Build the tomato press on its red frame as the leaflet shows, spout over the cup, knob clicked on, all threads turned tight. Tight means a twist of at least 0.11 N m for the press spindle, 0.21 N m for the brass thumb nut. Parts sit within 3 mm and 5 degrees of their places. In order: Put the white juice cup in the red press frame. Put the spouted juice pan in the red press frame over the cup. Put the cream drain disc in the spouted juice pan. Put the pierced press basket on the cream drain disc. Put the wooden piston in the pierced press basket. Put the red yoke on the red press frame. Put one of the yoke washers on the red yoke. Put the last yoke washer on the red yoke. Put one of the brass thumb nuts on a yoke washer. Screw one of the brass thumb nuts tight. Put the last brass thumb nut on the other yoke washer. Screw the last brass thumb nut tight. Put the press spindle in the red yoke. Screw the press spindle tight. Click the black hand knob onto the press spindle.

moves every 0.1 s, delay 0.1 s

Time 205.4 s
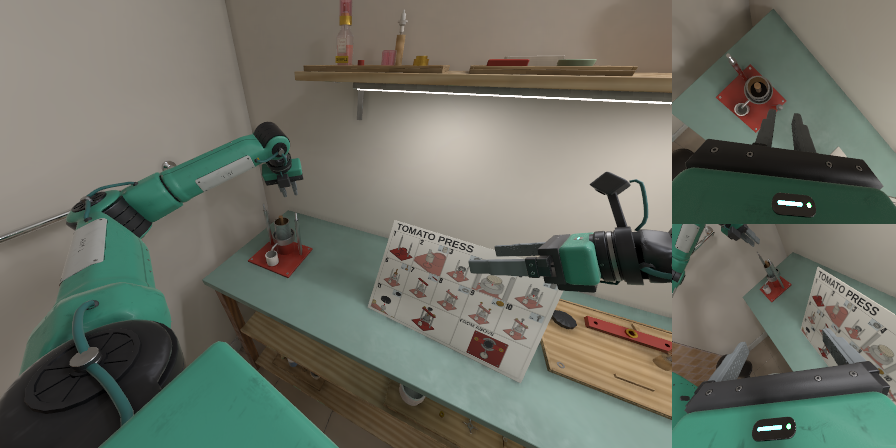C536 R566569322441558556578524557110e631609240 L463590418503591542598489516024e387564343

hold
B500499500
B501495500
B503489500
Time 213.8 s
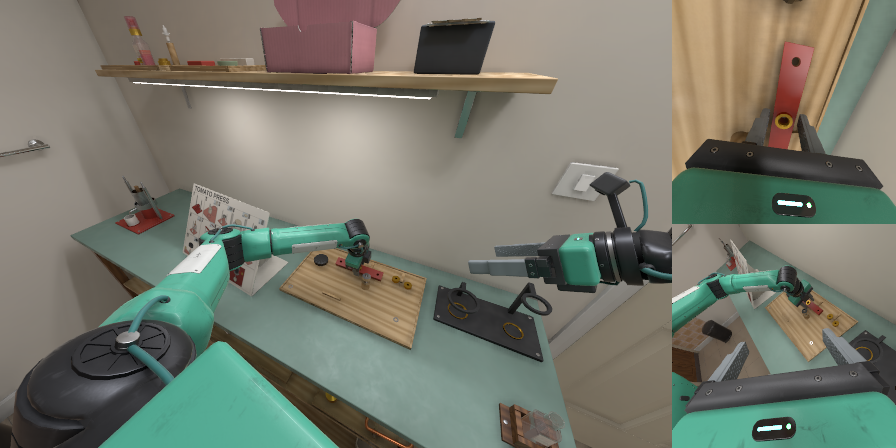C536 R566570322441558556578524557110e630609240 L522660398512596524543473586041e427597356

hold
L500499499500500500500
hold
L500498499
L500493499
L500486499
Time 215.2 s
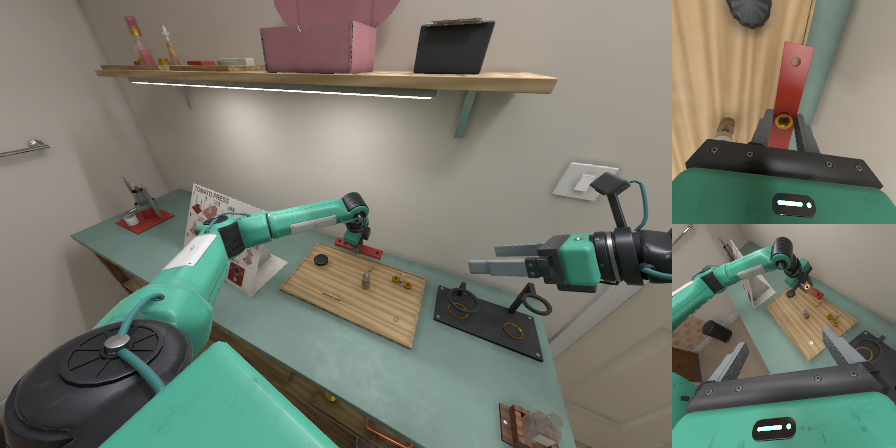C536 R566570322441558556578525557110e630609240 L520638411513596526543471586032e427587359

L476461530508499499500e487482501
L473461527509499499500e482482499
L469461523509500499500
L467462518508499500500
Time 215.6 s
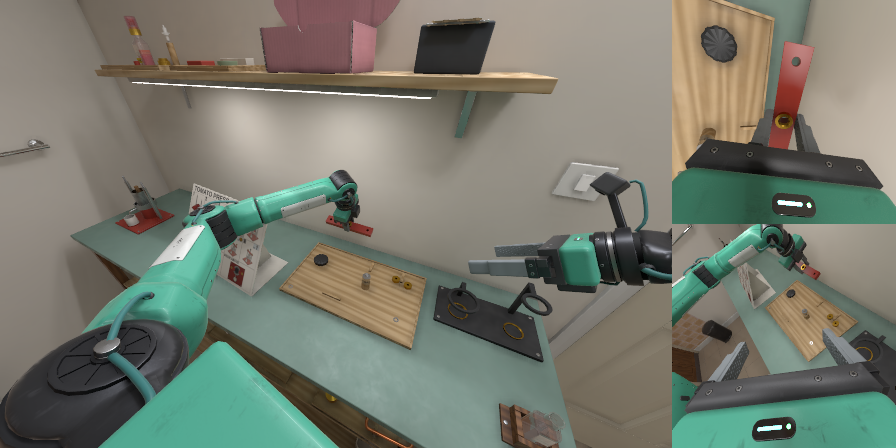C536 R566570322441558556578524557110e630609240 L510622424514592537542461582032e419580359

L464462514506499502500
L462463510504499503500
L459465506502499503500
L458467504501499503500
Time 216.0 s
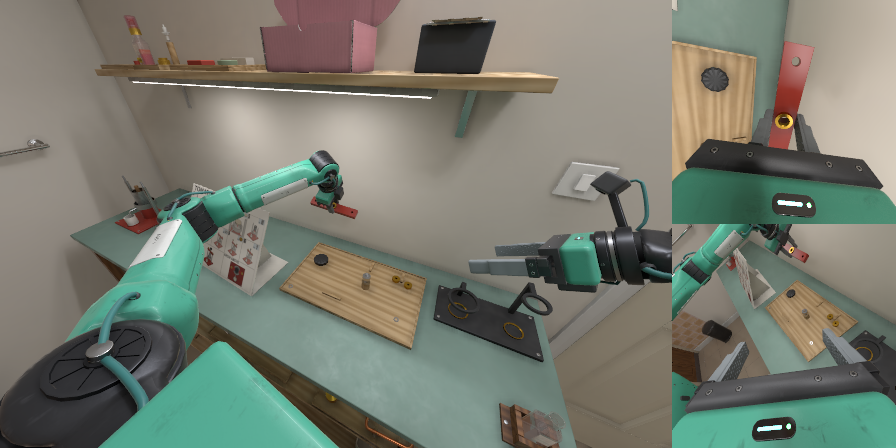C536 R566569322441558556578525557110e630609240 L494607430511589543542456579032e409574356

L456469501500499503500
L455471498500499504500
L454474496501499504500
L456479495500499503500
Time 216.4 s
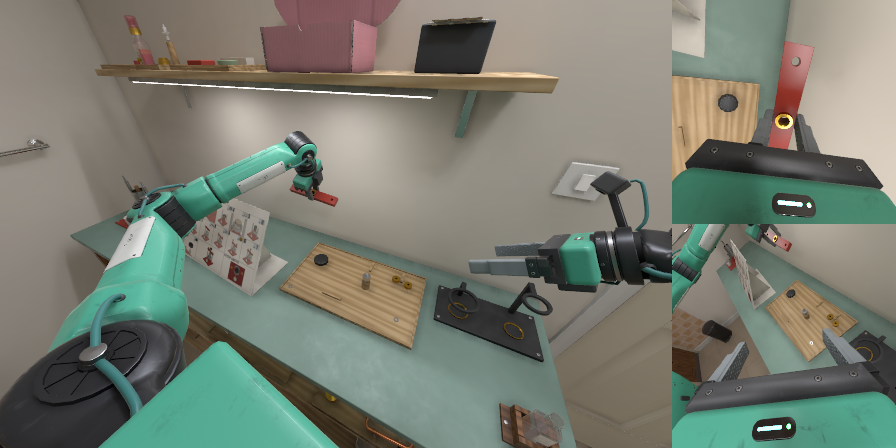C536 R566569322441558556578525557110e630609240 L475595431506590544543458580032e398569351

L464486495500500503500
L474492495
L486496496500500501500
L493497498500499501500
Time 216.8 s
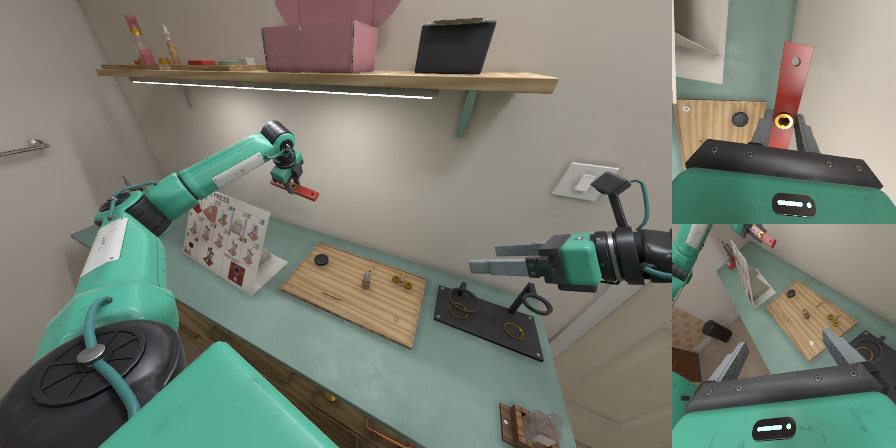C536 R566569322441558556578524557110e631609240 L461591430503590544544459580032e391567346

hold
hold
hold
hold
B499503500
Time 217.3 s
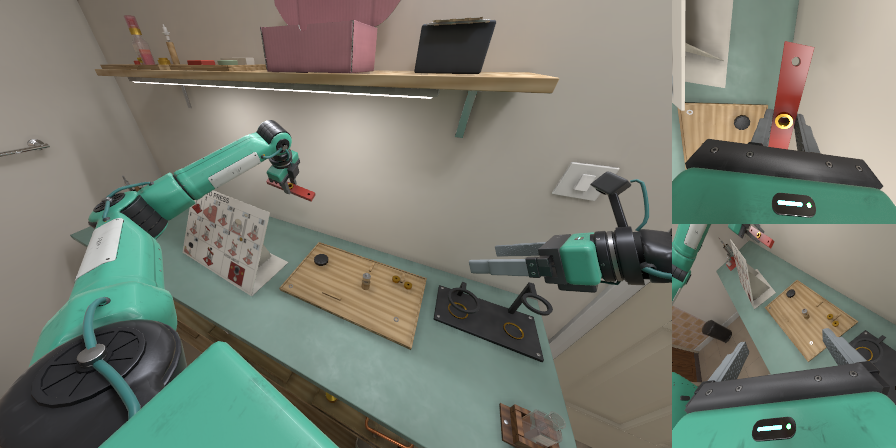C536 R566569322441558556578525557110e630609240 L460591430502590544544460580032e391567346

B498508500
L499498498 B497514500
B496519500
B494525500
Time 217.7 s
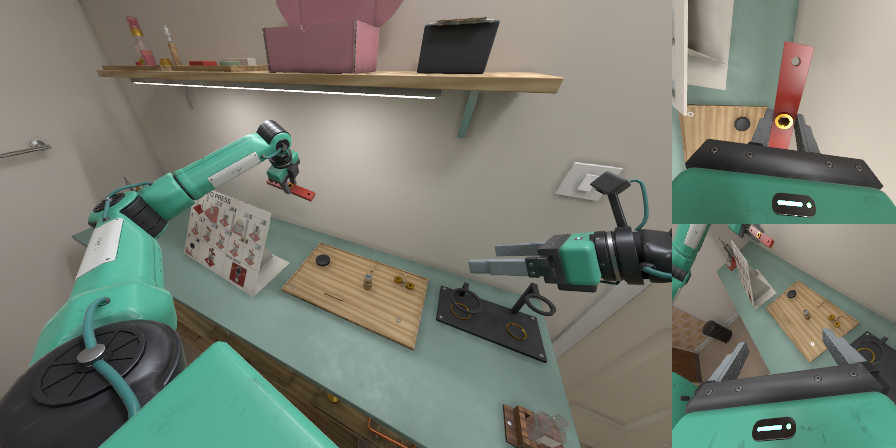C536 R566569322441558556578525557110e629609241 L460590430502590544544460580032e389567347

B492531500
B491537499
B490541499
B489546500
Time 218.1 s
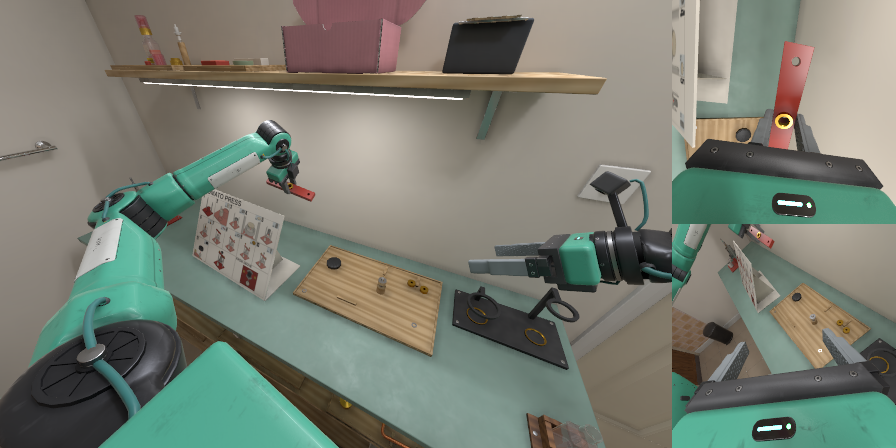C536 R566569322441558556578525557110e628609241 L460590430502590544544460580032e389567347

B488551500
B487555500
B486558500
B485562500
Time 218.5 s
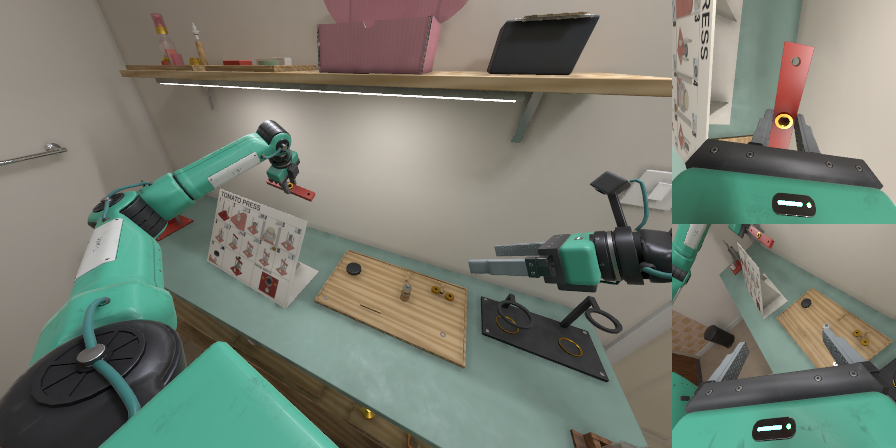C536 R566569322441558556578525557110e627609242 L460591430502590544544460580032e388567347

B484565500
B483568500
B483570500
B483572499
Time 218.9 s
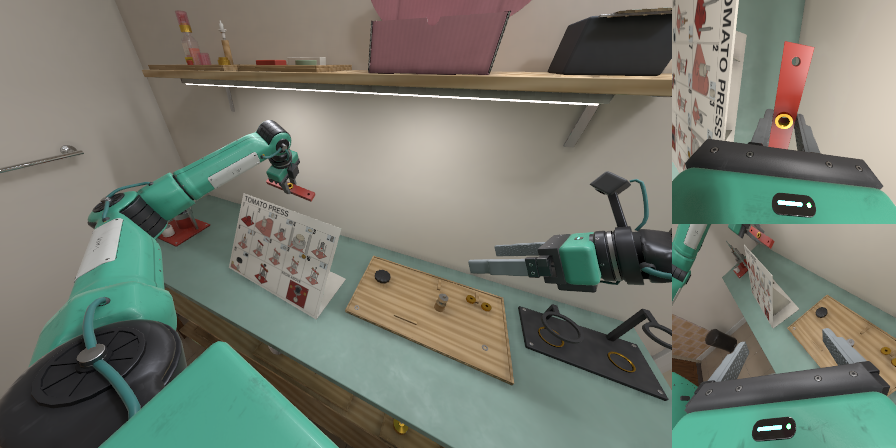C536 R566569322441558556578525557110e627609242 L460591430502590544544460580032e387567347

B482573499
B482574500
B482574500
R500499498 B482574500
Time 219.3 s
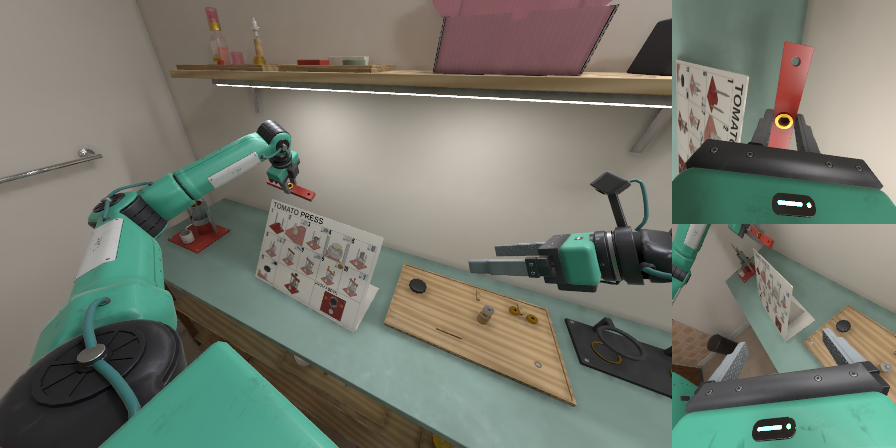C536 R566569322441558556578525557110e627609242 L460591430502590544544460580032e387567347

B482573500
B483572500
B483570499
B484569499
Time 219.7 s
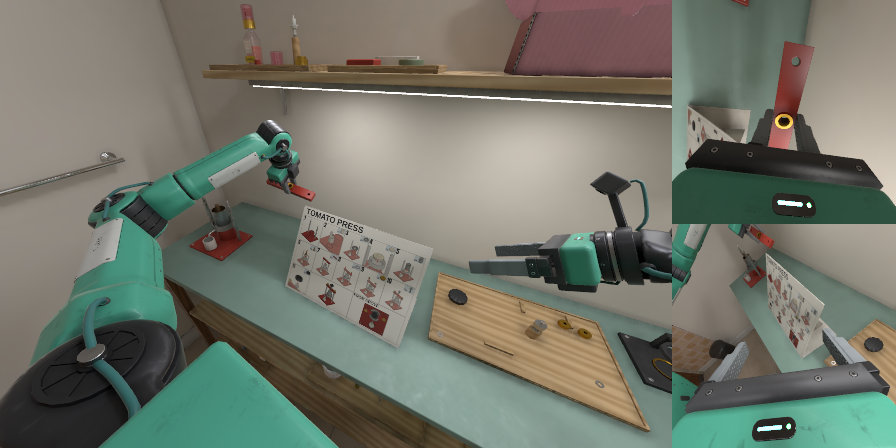C536 R566569322441558556578524557110e627609241 L460591430502590544544460580032e388567347

B484566500
B485563500
B485560500
B486557500
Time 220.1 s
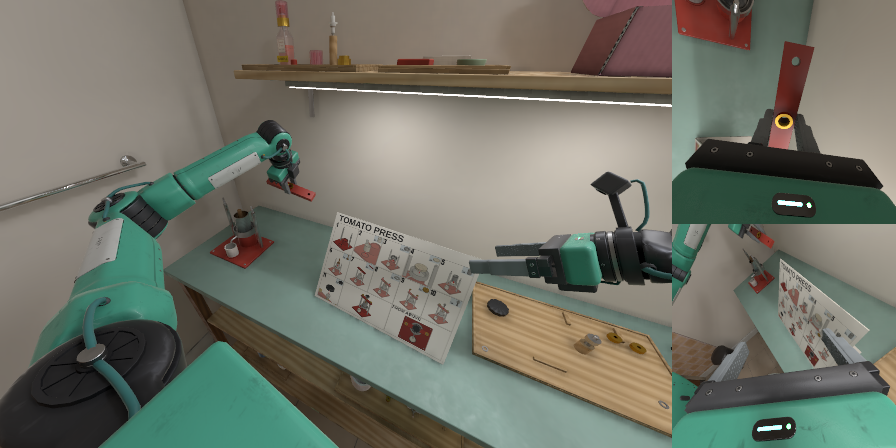C536 R566569322441558556578524557110e628609241 L461591430502590544544460580032e389567347

B487552500
B489548499
B490543499
B491538500
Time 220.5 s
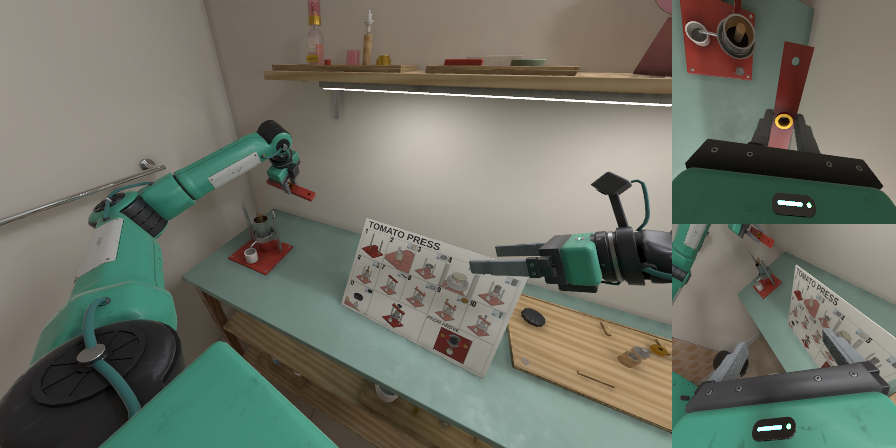C536 R566569322441558556578524557110e629609241 L461591430502590544544460580032e390567347

B492533500
B493528500
B494522500
B496516500
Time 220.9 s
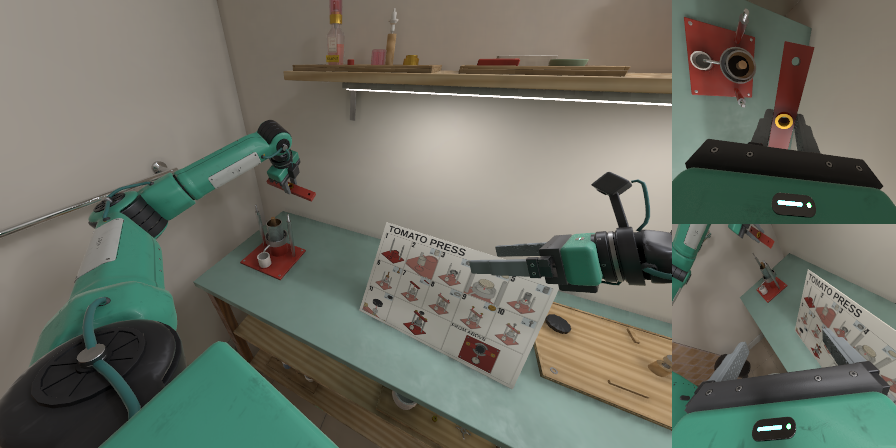C536 R566569322441558556578524557110e630609240 L461591429502590544544460580032e391567346

B498510500
hold
hold
hold
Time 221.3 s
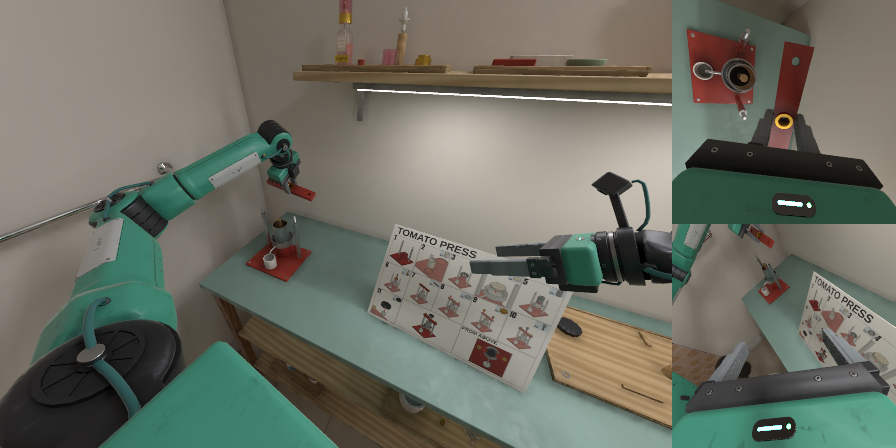C536 R567569322441558556578524557110e631609240 L461591429502590544544460580032e392567346

hold
hold
hold
hold
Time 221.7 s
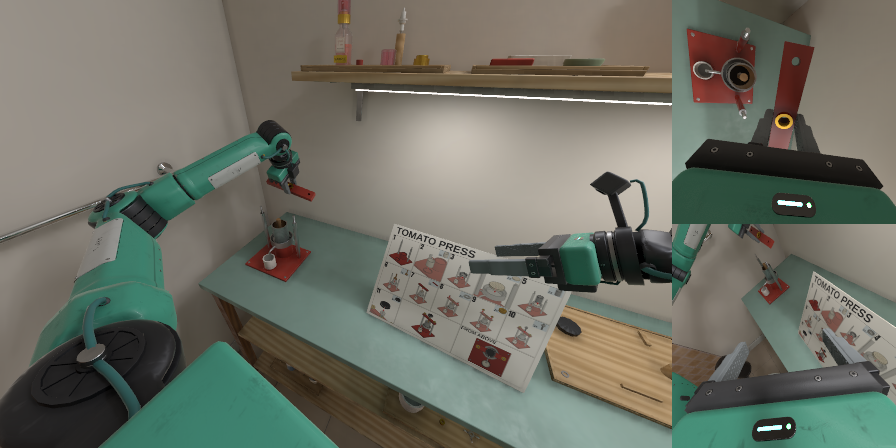C536 R566569322441558556578524557110e631609240 L460591430502590544544460580032e391567346

hold
L494498496499500500500
L486500494496500501500
L478503492491500501500
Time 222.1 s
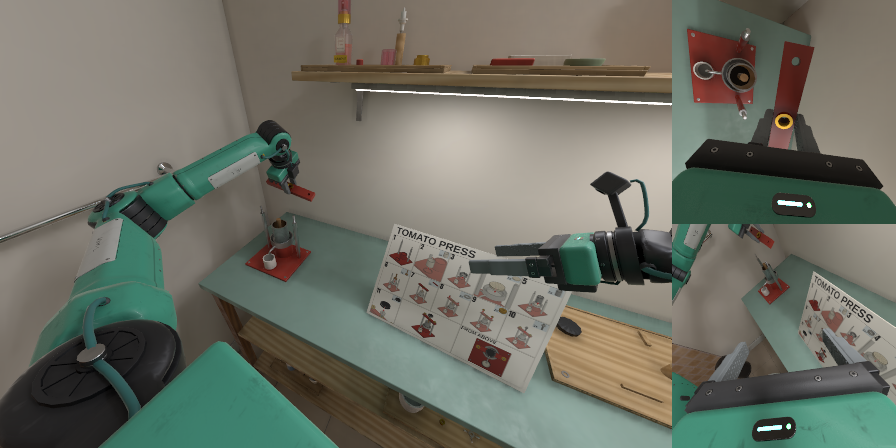C536 R566569322441558556578525557110e630609240 L459591429502590543544461581032e390566345

L476507490486500501500
L477510490484499501500
L482513490483499501500
L488515492482500501500
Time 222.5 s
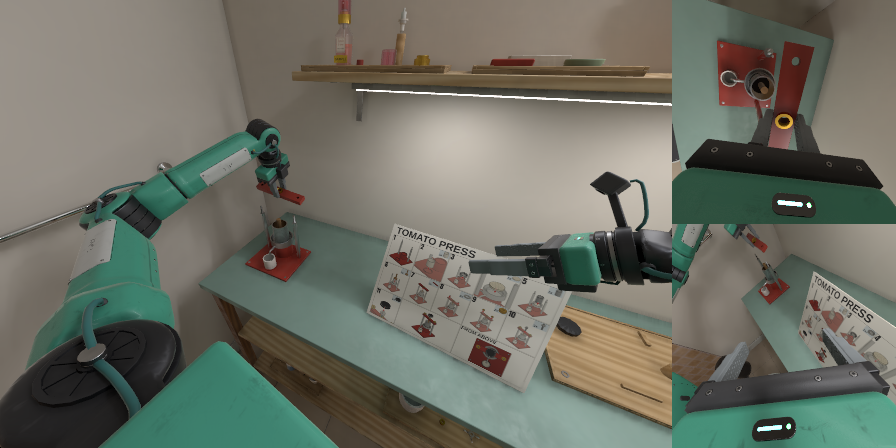C536 R566569322441558556578524557110e631609240 L449595426501597523544479587032e390566345

L493517494483500501500
L497518497487500500500
L499517499492500500500
L499512499
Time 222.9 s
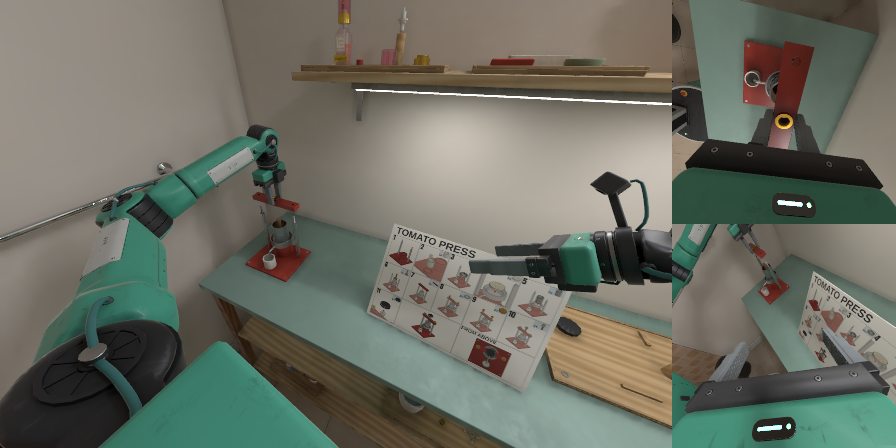C536 R566570322441558556578525557110e630609240 L446603424500600501544499590032e394568348

L500505498499500500500
L500500498
hold
L501498499
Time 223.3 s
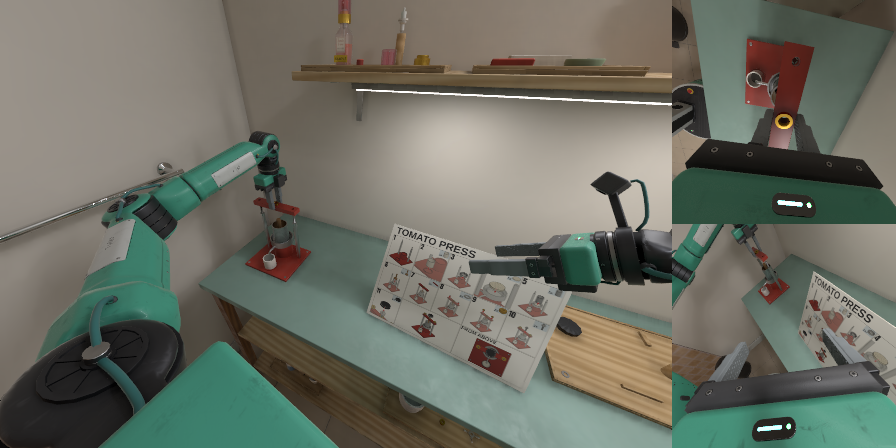C536 R566569322441558556578524557110e631609240 L446606424500600499544501590032e395569348

hold
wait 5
L500499498
L500500498
L500501498
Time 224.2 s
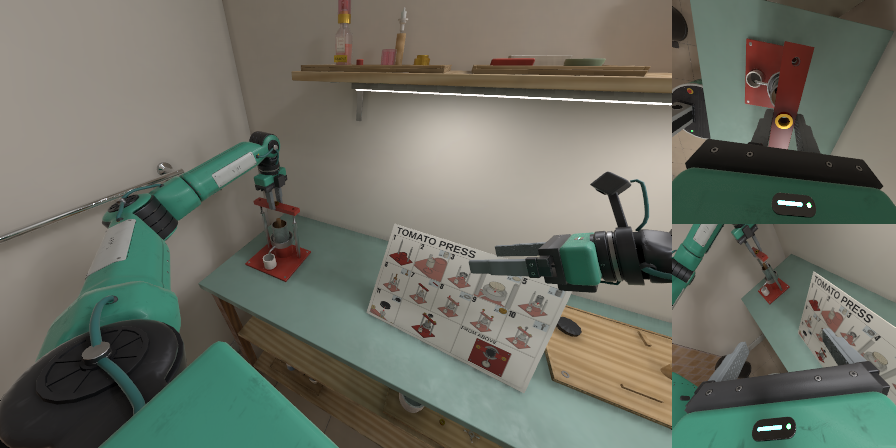C536 R566569322441558556578525557110e630609240 L446607424500600499544501590032e395569348

L500502498
L500502498
L500502498
L500502498
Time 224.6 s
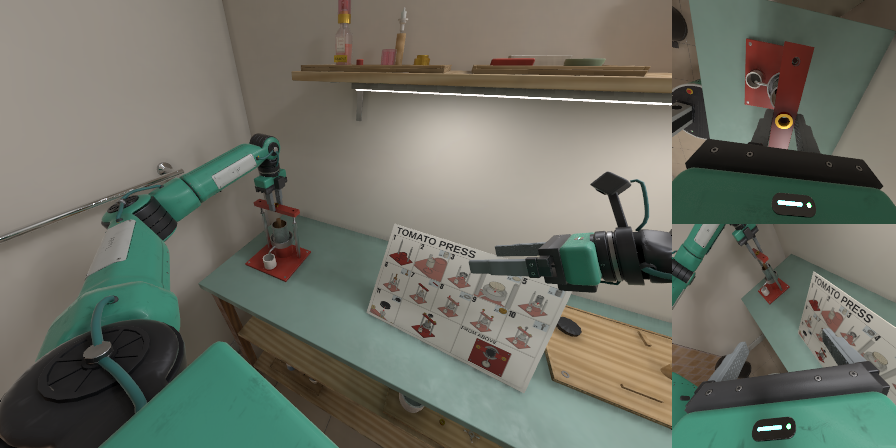C536 R566569322441558556578525557110e631609240 L446608424500600499544501590032e394569348

L500503498
L500502499
hold
hold
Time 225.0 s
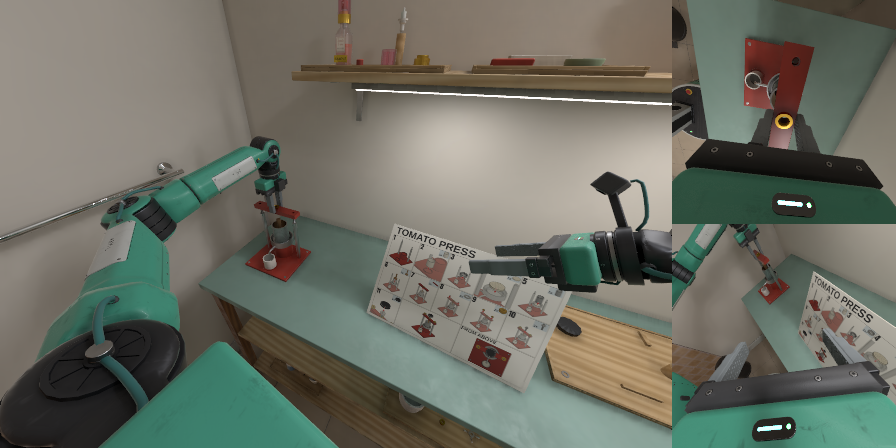C536 R566569322441558556578524557110e631609240 L446610424500600499544501590032e394570348

L501497498
hold
hold
L500502498
L500507498
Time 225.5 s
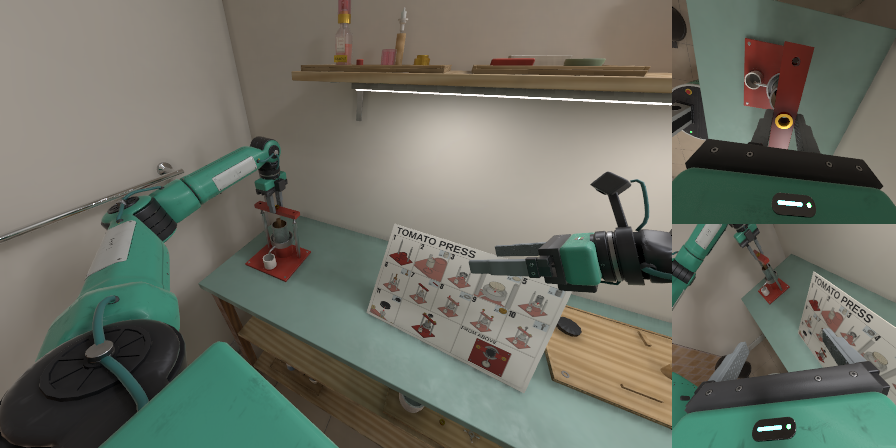C536 R566569322441558556578525557110e631609240 L446610424500600499544501590032e394570348

L500509498
L500509499
L500507499
L500505498
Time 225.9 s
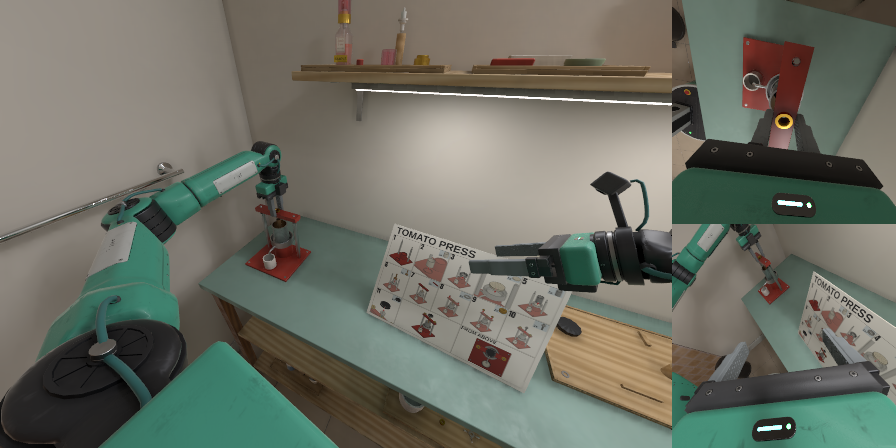C536 R566569322441558556578525557110e631609240 L446615424500600499544501590032e394571347

L501502498
L500501499500500501510
L500500499500500501508
hold
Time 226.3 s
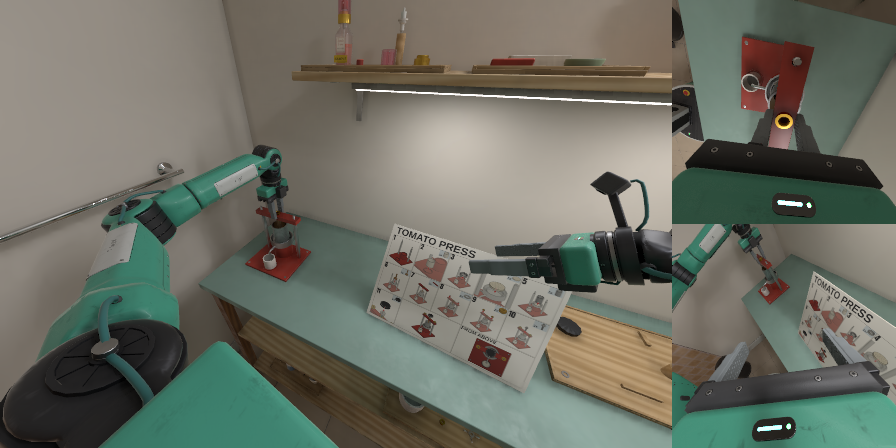C536 R566569322441558556578524557110e631609240 L446617425499600499544501590041e394572347

hold
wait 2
L501494498
L501489498
L500483498
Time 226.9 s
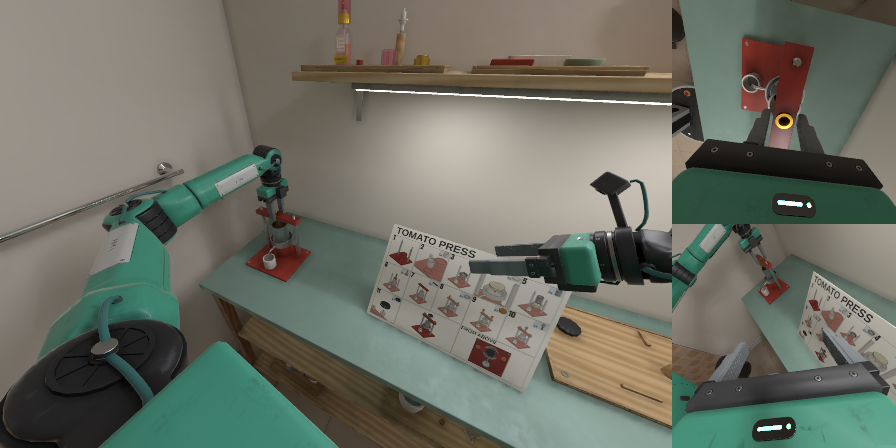C536 R566569322441558556578525557110e631609240 L446615424499600499544501590040e394571348

L500480498
L500479498502502500500
L500480498505504500500
L499481498508508500500
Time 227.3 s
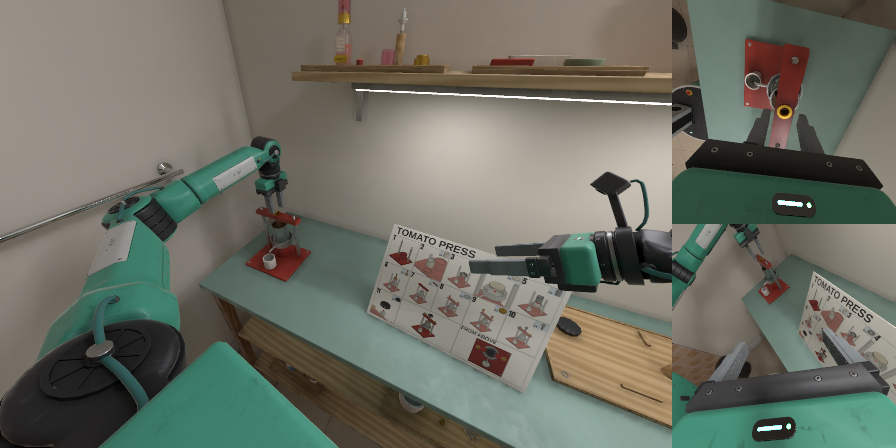C536 R566569322441558556578525557110e630609240 L446608424499600501546499589040e393569347

L498482499511511501500
L499484499514512502500
L499485498514511502500
L499486497514511503500
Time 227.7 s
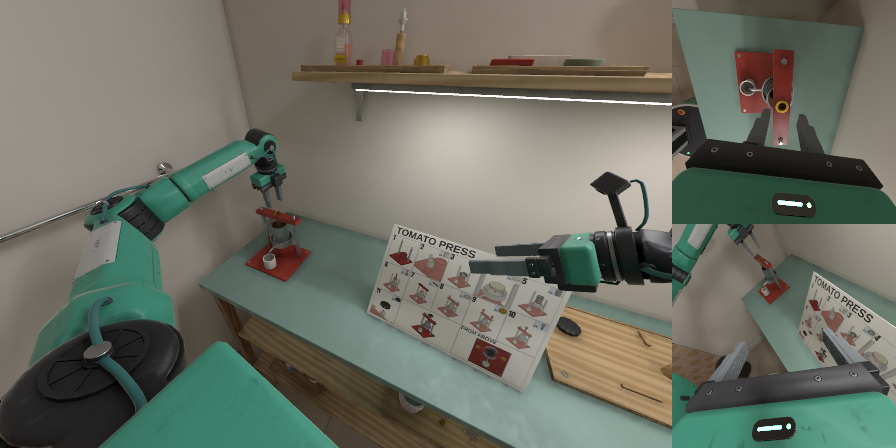C536 R566569322441558556578525557110e631609240 L445601424499598518559486580040e387567343

L498486497514511504500
L498486496513511504500
L499487494511511504500
L499490492508510504500
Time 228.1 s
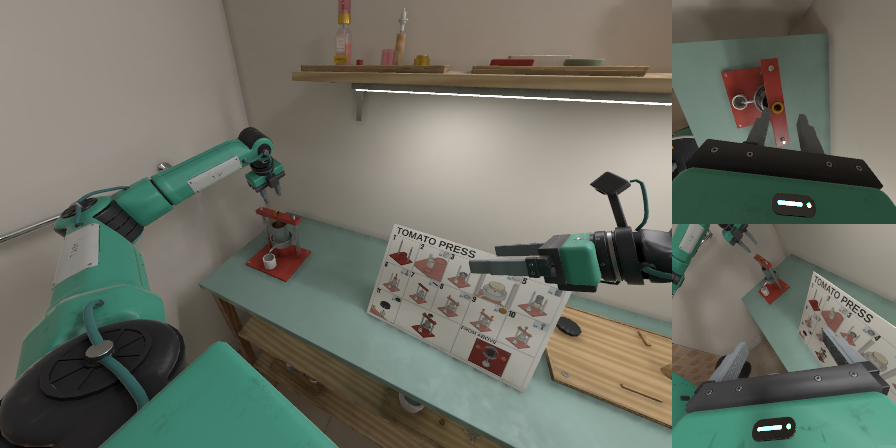C536 R566569322441558556578525557110e631609240 L445596424499593537572475565040e381565337

L498493492505508504500
L499496494502505503500
L500497496
L500498497500501501500
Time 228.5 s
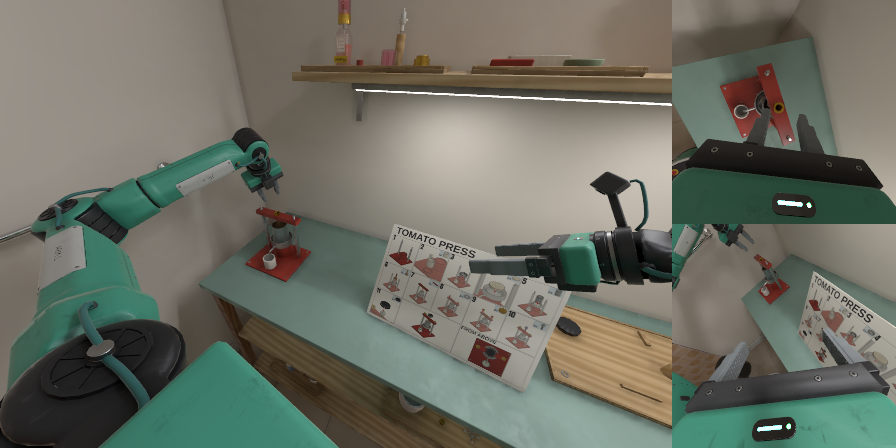C536 R566569322441558556578524557110e631609241 L444594421498590543579475556040e379564335

hold
hold
L501499499
hold
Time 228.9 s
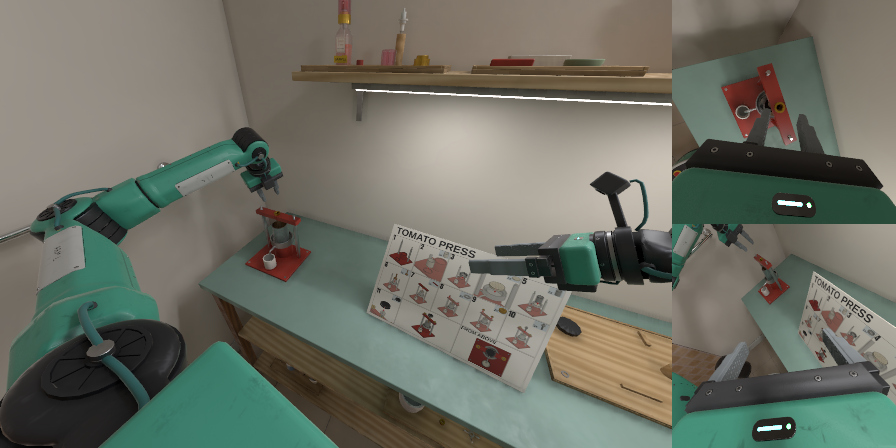C536 R566569322441558556578524557110e631609240 L444594421498590543580476556040e379564335

B500497500
B501493500
B502487500
B504482500
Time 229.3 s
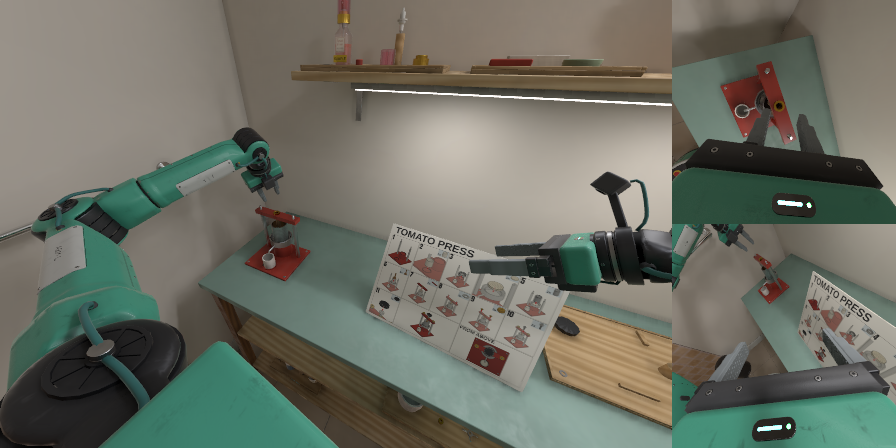C536 R567569322441558556578524557110e631609240 L445594421498590543579476556040e379564335

B504476500
B505471499
B506466499
B507461499
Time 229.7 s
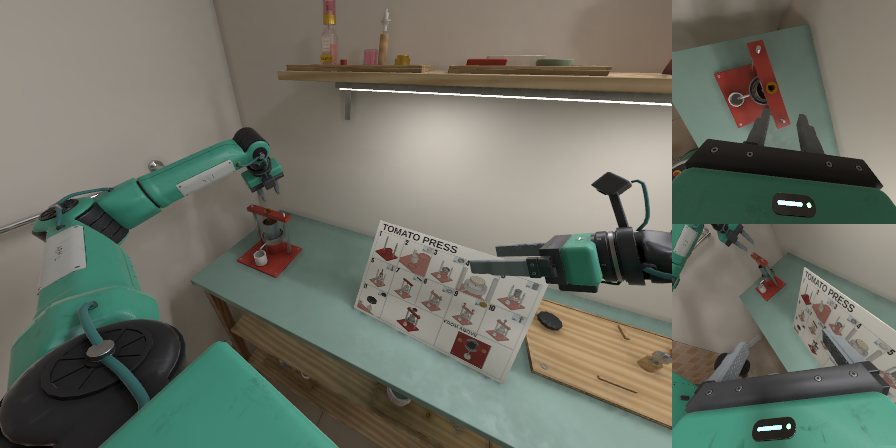C536 R567569322441558556578524557110e631609240 L445594421498590543580476556040e379564335

B507457500
B508452500
B509448499
B510444499
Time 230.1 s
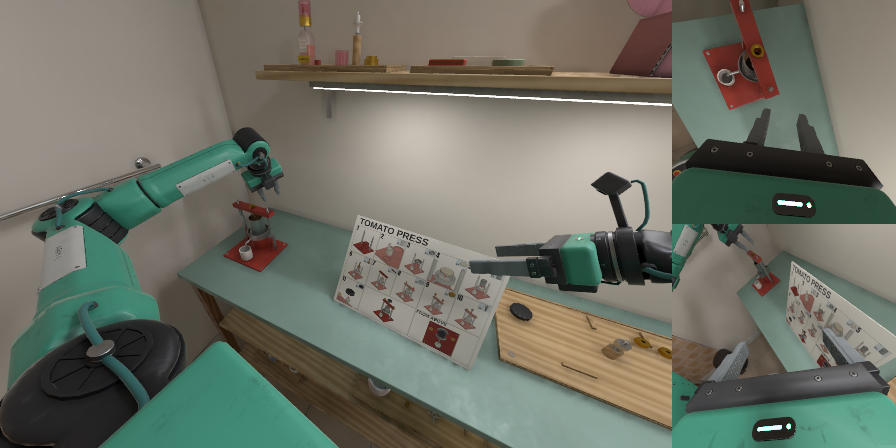C536 R567569322441558556578524557110e631609240 L445594421498590543580476556040e379564335

B511441499
B511437499
B511434499
B512431499
